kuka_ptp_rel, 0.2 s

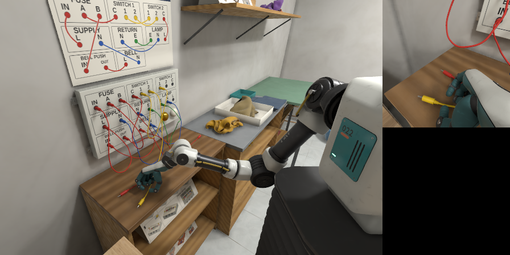R joints 20 9 91 22 -61 27, 590 -219 823, 20 50 -84, 95 -31 3, 10, tips 18 30 106, 18 65 108, 7 44 74, -10 40 66, -21 39 60. Torso joints 339. Base. Camera 405 329 1404, 1 -88 -47, -100 -1 0

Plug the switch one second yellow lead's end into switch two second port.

PTP_REL {A1 0.19, A2 -0.39, A3 -0.40, A4 -0.32, A5 0.17, A6 -0.12}
GRIP(10.2)
